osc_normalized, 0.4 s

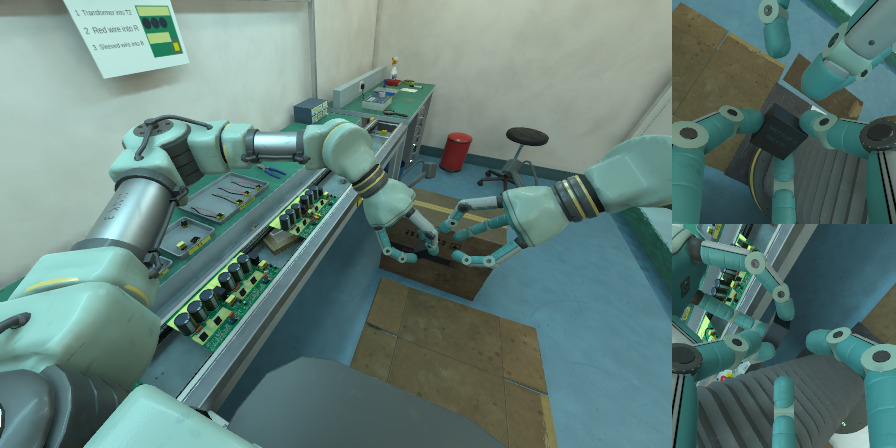R 442 -48 364, 0 70 -71, 0 -71 -70, 41, tips 0 -28 146, 25 14 147, -25 14 146. L 433 2 331, 0 -70 -71, -50 -62 61, 33, tips 0 22 145, 22 -13 146, -22 -13 146. Base. Head 22 42. Camera 61 31 675, 71 28 -65, 38 -93 1

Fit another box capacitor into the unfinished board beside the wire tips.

[0.002, 0.005, 0.000, 0.000, 0.000, 0.000, 0.43, 0.000, 0.000, 0.000, 0.000, 0.000, 0.000, 0.000, 0.000, 0.000, -0.003, 0.005, 0.000, 0.000, 0.000, 0.000, 0.74, 0.000, 0.000, 0.000, 0.000, 0.000, 0.000, 0.000, 0.000, 0.000, -0.028, -0.064, 0.120, 0.000, 0.000]
